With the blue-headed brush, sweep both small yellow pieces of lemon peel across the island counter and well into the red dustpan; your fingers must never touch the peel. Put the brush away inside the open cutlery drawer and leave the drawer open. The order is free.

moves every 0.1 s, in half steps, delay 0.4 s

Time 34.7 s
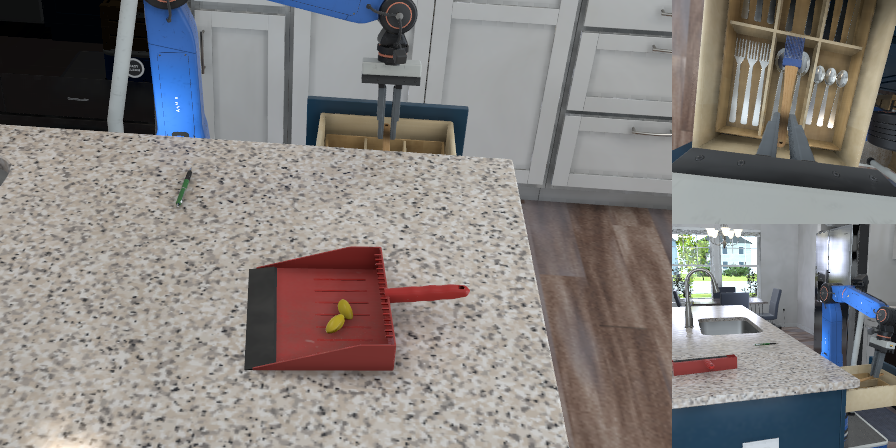C534 R542757726500598480400500502016

R500518500485500501500
R498516501486500499500
R498516501488500499500
R498514501488500499515
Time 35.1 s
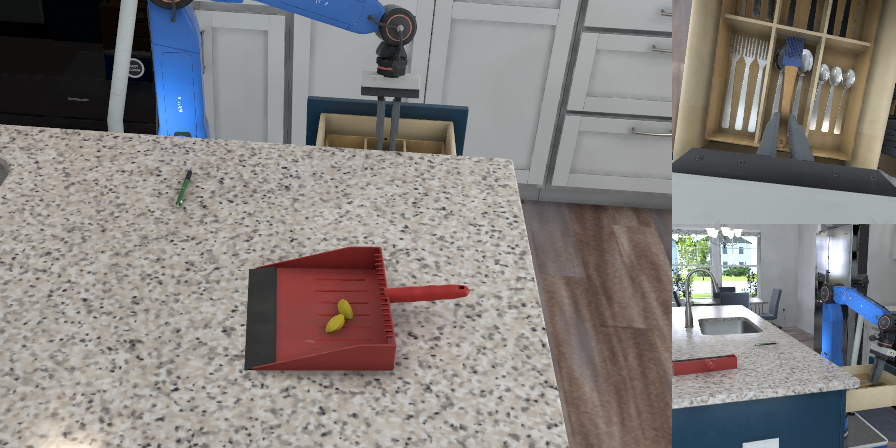C534 R542764725499596472400500502016

R498508501
hold
hold
hold
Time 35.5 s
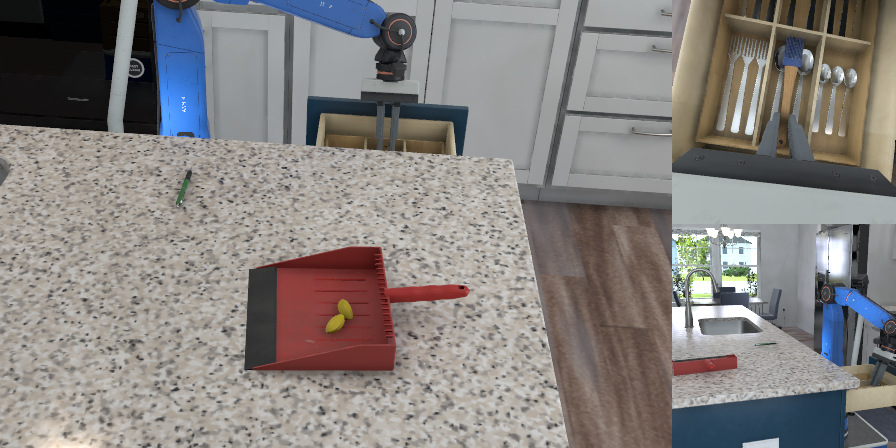C534 R542768725499593463400500502016

hold
hold
hold
R498478501
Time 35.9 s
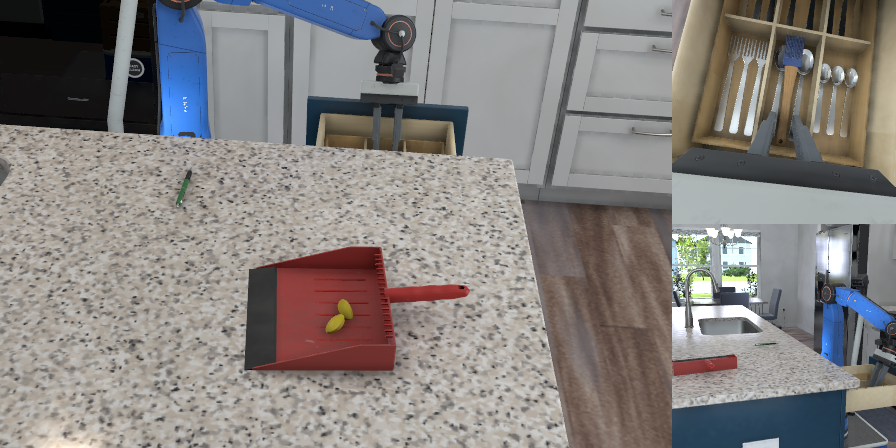C534 R542769726500592461400500502031

R498456501500500500516
R498424501
R498404501500500500540
R498386501500500500540
R497382499498500501540
R497384499498500501540
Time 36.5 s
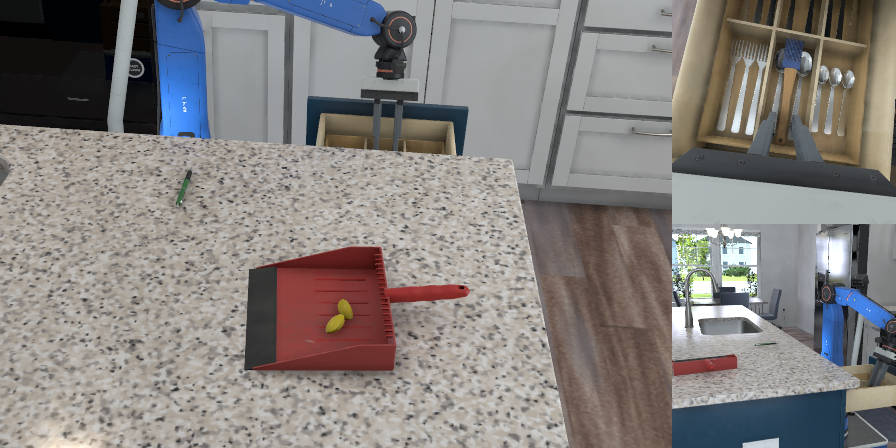C534 R542766726500592461400501502031

R498392501498500501540
R498414501500500500516
R497440499
R499468498
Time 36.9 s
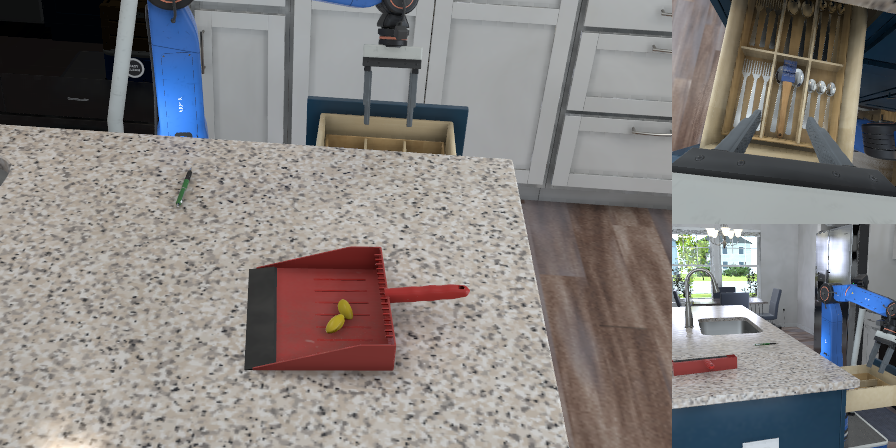C534 R542744726500592461400501502086

R500486500
hold
hold
hold
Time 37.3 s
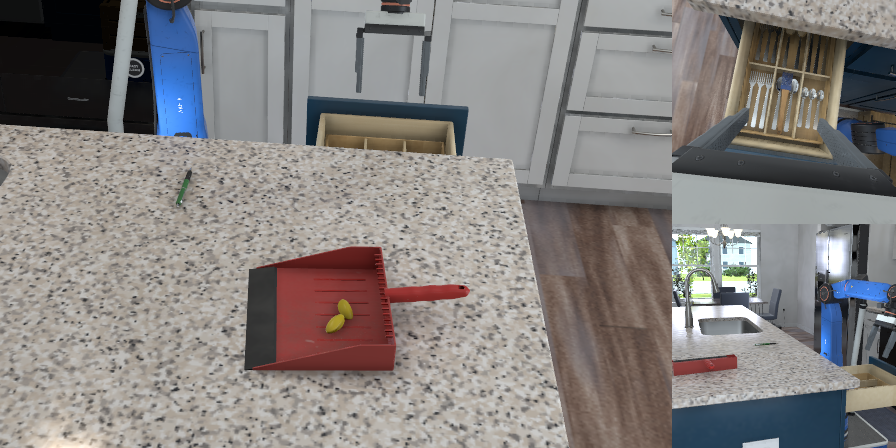C534 R542727726500592462400501502128

hold
hold
hold
hold
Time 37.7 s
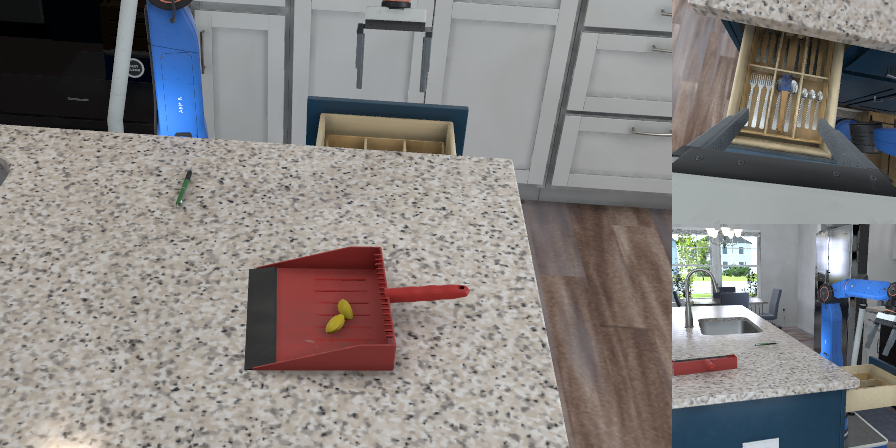C534 R542726726500592461400500502128

hold
hold
hold
hold
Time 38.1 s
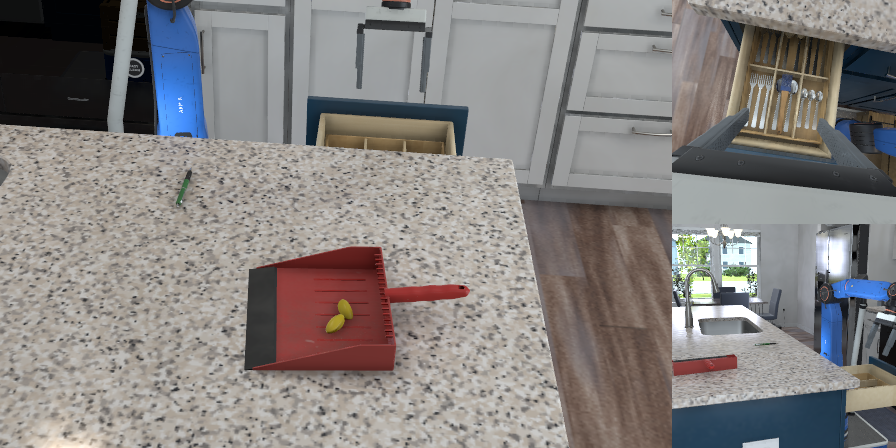C534 R542726726500592461400500502128

hold
hold
hold
hold
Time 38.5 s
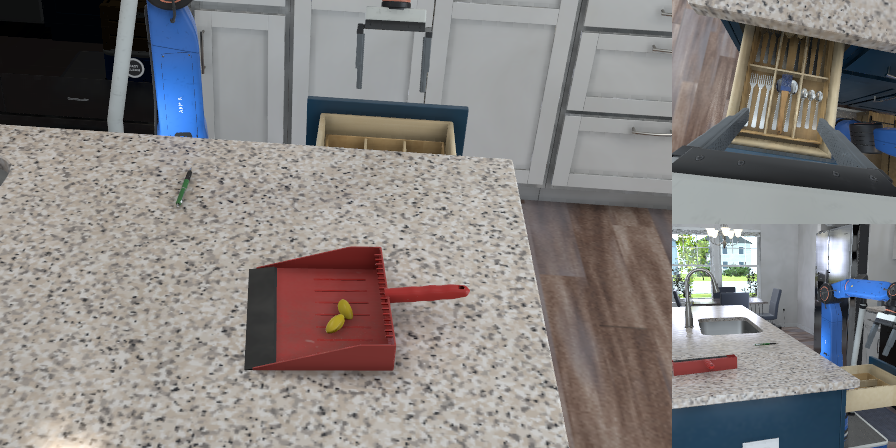C534 R542726726500592461400500502128

done
